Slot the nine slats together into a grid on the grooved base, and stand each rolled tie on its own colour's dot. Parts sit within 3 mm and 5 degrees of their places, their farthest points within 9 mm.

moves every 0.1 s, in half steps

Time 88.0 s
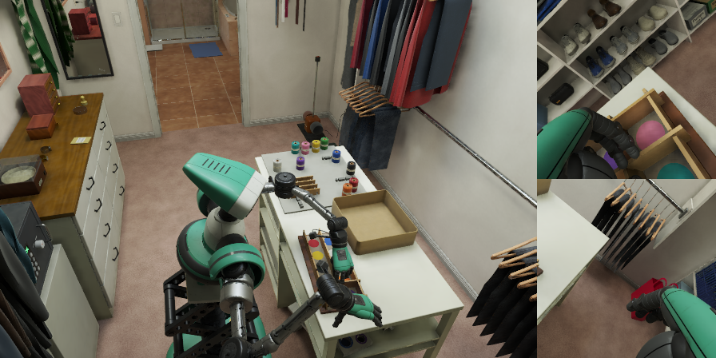C536 R563749414500600500597500525096t515488623i521606624m504606625r487607622l472604602e480756388 L566802494500600504484496599015t515467624i525436626m506440625r490460566l479460559e518757585

L499514501i500499500m500499501
L499514501i499501500
L500504503i499503499e500492500
L500486503i499504499m501496503
L500478503i499505499m501495503
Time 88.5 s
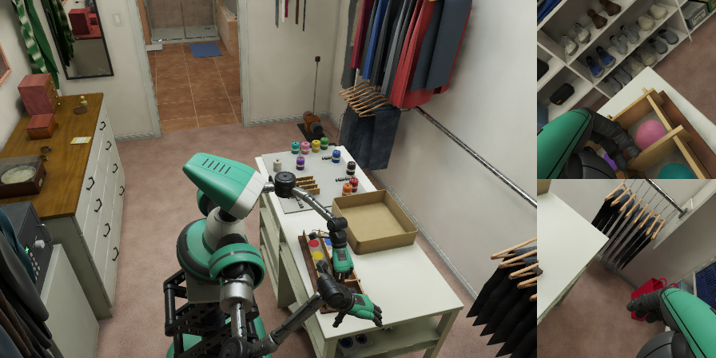C536 R563749414500600500597500525096t515488623i521606624m504606625r487607622l472604602e480756388 L566802494501600505484496599014t515467624i525436626m506440625r490460566l479460559e518756586

L500482500i499504499
Lm500500499
Lm500501499
hold
L500490500t500501500i500498500m500499500
L499474501
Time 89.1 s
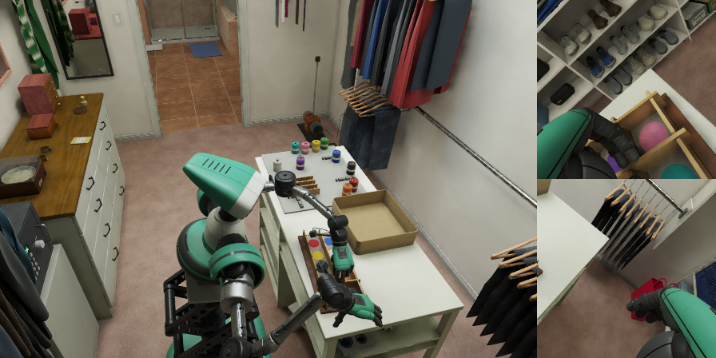C536 R563749414500600500597500525096t515488623i521606624m504606625r487607622l472604602e480756388 L566799494501600505484495599014t515468624i524439625m507438625r490460566l479460559e518755585

L496464520
L491466553500500497500
L487476584e475490576
L482486602499498496500e464496591
L481492608e455504594
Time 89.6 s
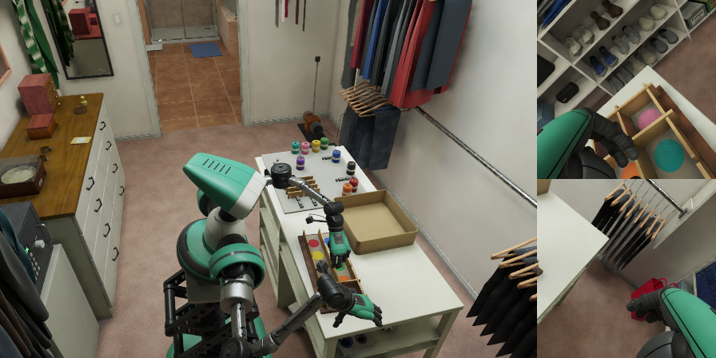C536 R563749414500600500597500525096t515488623i521606624m504606625r487607622l472604602e480756388 L564792509503600504483496599016t515468624i524438625m506437625r490460566l479460559e513752599

L481496611499498496500e448508589
L481498611e443510583
L481500611499500496500e436510581
L481502611499498496500e434510573
L482500612499498496500e430510568
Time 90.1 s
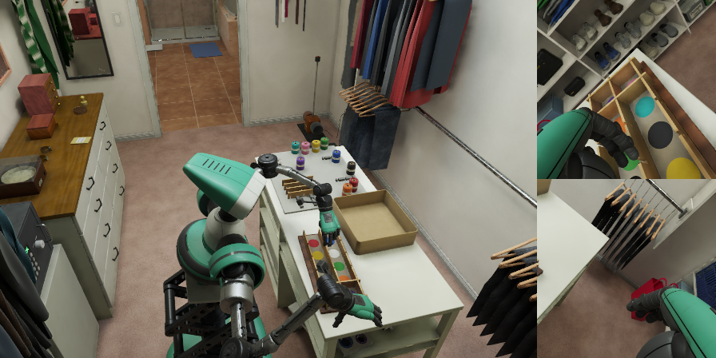C536 R563749414500600500597500525096t515488623i521606624m504606625r487607622l472604602e480756388 L559792538508600503482499598016t515468624i524438625m506437625r490460566l479460559e497755621

L481498611499498496500e427508560
L481502611499498496500e426510553
L483498610500498494500
L481500611500498494500
L480502609500498494500
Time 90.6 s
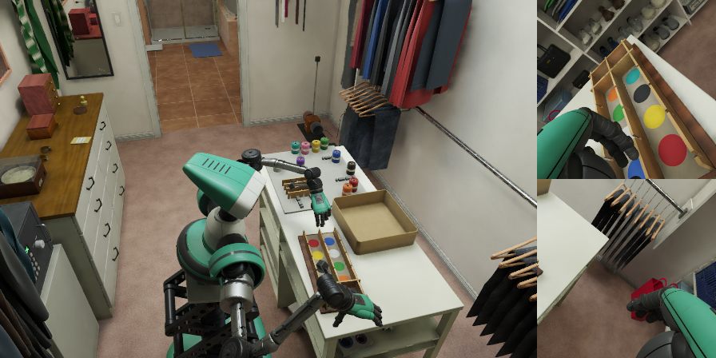C536 R563749414500600500597500525096t515488623i521606624m504606625r487607622l472604602e480756388 L555791566513599502480501598016t515468624i524438625m506437625r490460566l479460559e478757634

L483500610499498496500
L483500610499498496500
L483500610500498494500e438496518
L481500611500498494500e443492514
L481500611500498494500
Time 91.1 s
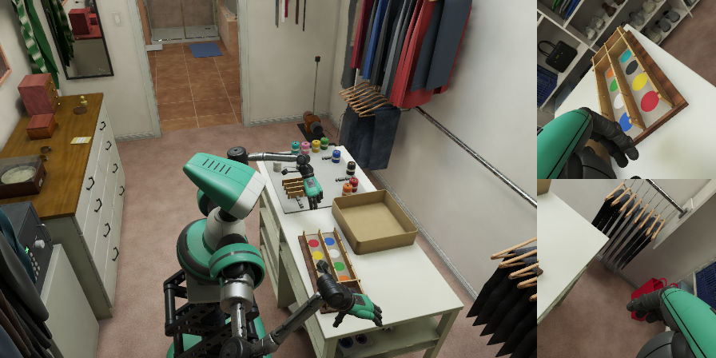C536 R563749414500600500597500525096t515488623i521606624m504606625r487607622l472604602e480756388 L550791595519598501478503598016t515468624i524438625m506437625r490460566l479460559e460757640

L483502610499500496500
L483502610499500496500
L483506610499498496500
L481510608500498494500
L483514601
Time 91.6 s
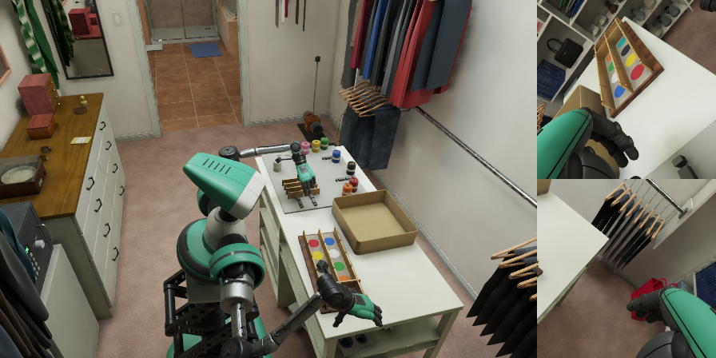C536 R563749414500600500597500525096t515488623i521606624m504606625r487607622l472604602e480756388 L546793623523597500477505597016t515468624i524438625m506437625r490460566l479460559e451758641

L485518588500498497500
L489524566
L494528538
L498522515
L498512504
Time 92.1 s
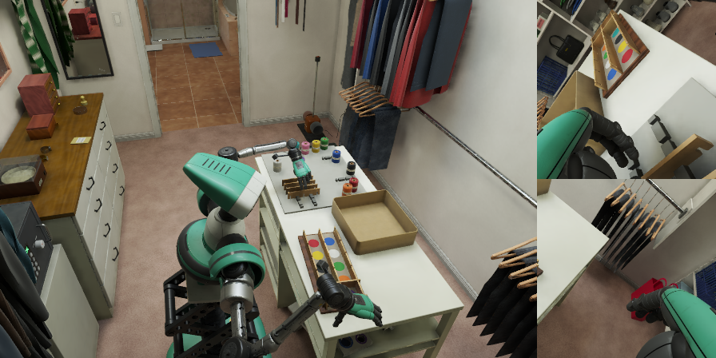C536 R563749414500600500597500525096t515488623i521606624m504606625r487607622l472604602e480756388 L543799638525597500477506597016t515468624i524438625m506437625r490460566l479460559e450759641

L500502500501500499500
hold
hold
L500506500
L500514500
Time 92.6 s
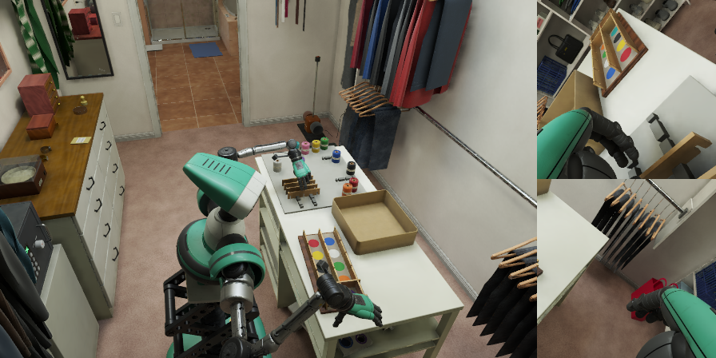C536 R563749414500600500597500525096t515488623i521606624m504606625r487607622l472604602e480756388 L543799638525597500477506597016t515468624i524438625m506437625r490460566l479460559e450759641

L500522500
L500526500
L500528500
L500526500
L499520499
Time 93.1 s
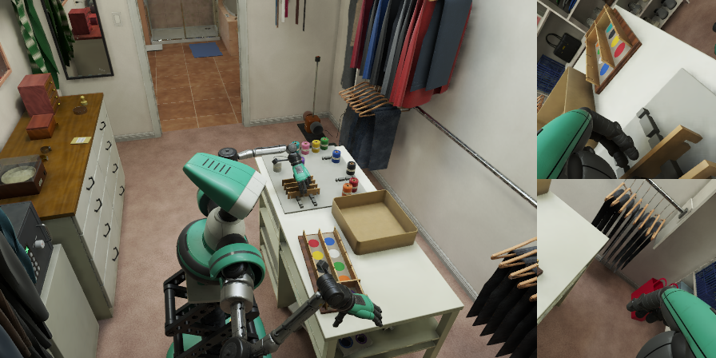C536 R563749414500600500597500525096t515488623i521606624m504606625r487607622l472604602e480756388 L544806638525597500477506597016t515468624i524438625m506437625r490460566l479460559e450760641

L500512500
L500504500
hold
hold
L500500500
Lt500497500i500503500m500503500
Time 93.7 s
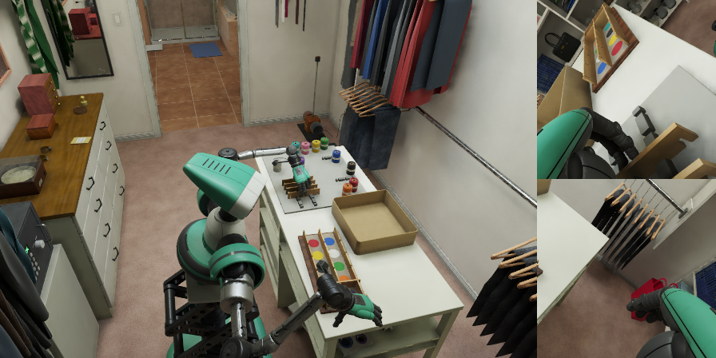C536 R563749414500600500597500525096t515488623i521606624m504606625r487607622l472604602e480756388 L544808638525597500477506597016t515468624i524438625m506438625r490460566l479460559e449760641

Lt500495500i500505500m500505500
Lt500495500i500505500m500505500
Lt500495500i500505500m500505500
Lt500496500i500505500m500505500
Lt500496500i500505500m500506500
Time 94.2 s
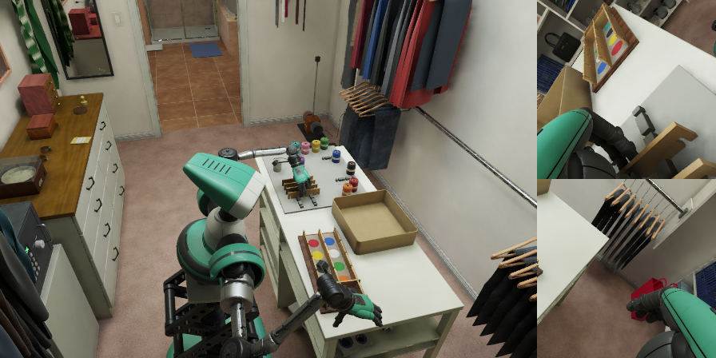C536 R563749414500600500597500525096t515488623i521606624m504606625r487607622l472604602e480756388 L544808638525597500477506597003t515463625i524445626m507445626r490460566l479460559e450760641

Lt500498499i500502499m500502499
Lt501491497i499503498m499503498r500500499l500500499
Lt502486495i498505498m499504497r500500497l500500497
Lt502485495i498506498m499506497
L500496500i498507498m500507497r500500497
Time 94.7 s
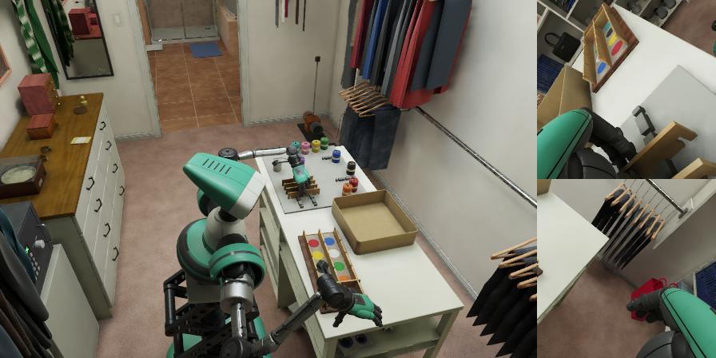C536 R563749414500600500597500525096t515488623i521606624m504606625r487607622l472604602e480756388 L544808638525597500477506597001t515461624i523445626m506445625r490460563l479460556e450760641

L500482500i499507497r500500497l501499498
L500462497l501499498
L500436492t501486495r500500497l500499498e501480501
L502416482
L508410458500502500500r500499497l500500498
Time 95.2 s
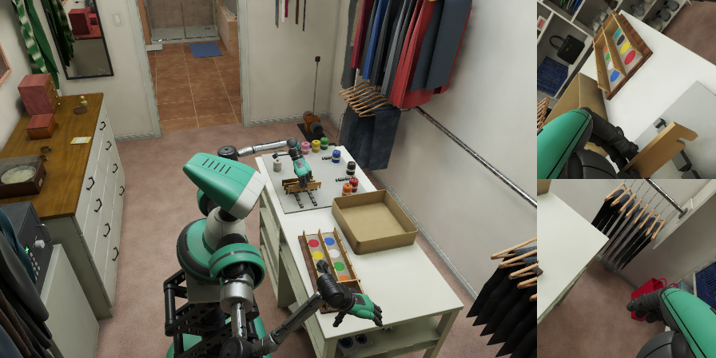C536 R563749415500600500597500525096t515488623i521606624m504606625r487607622l472604602e480756388 L544793636525597501477506597000t515461624i524446625m507445626r490460559l479459554e450757641

L511420434
L515436414500502500500m499507496r500499498l500499498
L515452403
L516468395500502500500r499499499
L517478390
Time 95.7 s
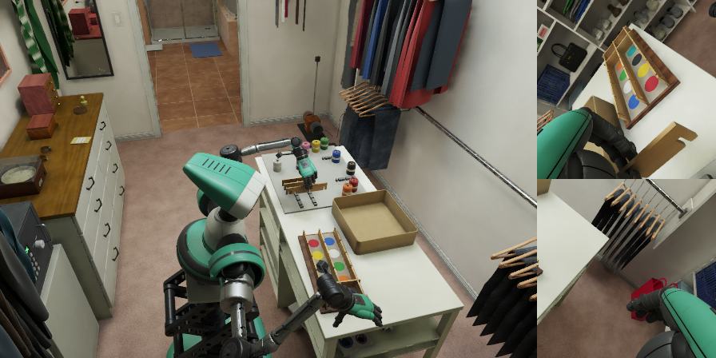C536 R563749414500600500597500525096t515488623i521606624m504606625r487607622l472604602e480756388 L548780612525597501479505598000t515461624i524446625m506446625r490458557l478458552e453756641

L516488389
L516494389499502499500r500499499l500500499e536496495
L517498390e541494492
L517500390500502500500e547496490
L516500389499504501500e555496486
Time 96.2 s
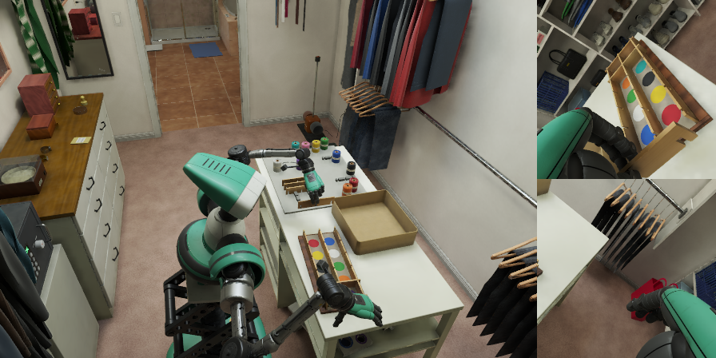C536 R563749414500600500597500525096t515488623i521606624m504606625r487607622l472604602e480756388 L552779583525597501480505598000t515461624i524446625m506446625r490457556l478458551e464755639

L516500389e559496482
L517498390499502499500e559496479
L517498390e567496473
L516500389499502499500e568492468
L516500389e570490461
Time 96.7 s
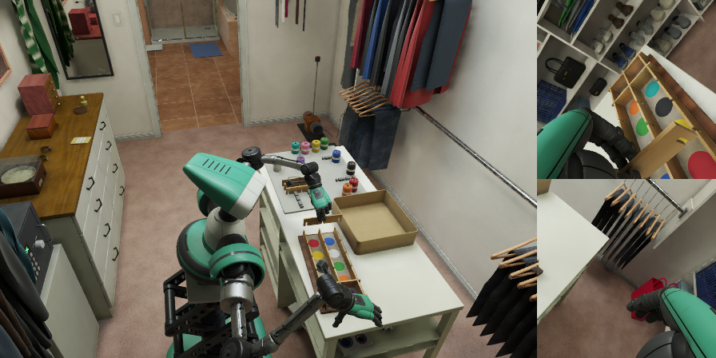C536 R563749414500600500597500525096t515488623i521606624m504606625r487607622l472604602e480756388 L557779554525597499482505598000t515461624i524446625m506446625r490457556l478458551e480753633

L519498389499502499500e570488456
L517502390e571486447
L517508390500502500500
L517510390
L517522393499502499500
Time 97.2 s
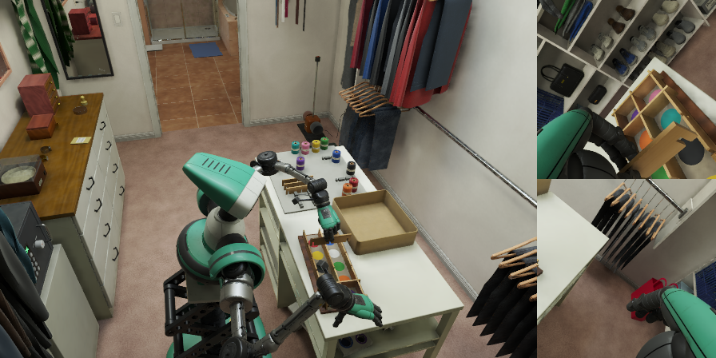C536 R563749414500600500597500525096t515488623i521606624m504606625r487607622l472604602e480756388 L561781525524597499484505599000t515461624i524446625m506446625r490457556l478458551e499750619

L517530399e553498436
L513542419
L509550441
L505550469
L502540490
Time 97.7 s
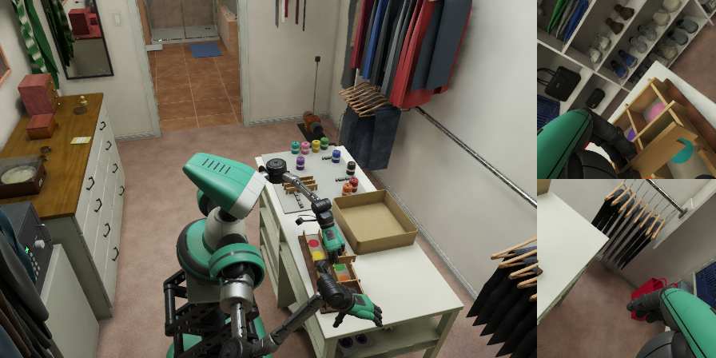C536 R563749414500600500597500525096t515488623i521606624m504606625r487607622l472604602e480756388 L564792509525597499484505599000t515461624i524446625m506446625r490457556l478458551e509753607

L500522500
hold
hold
L499498501500502500500
hold
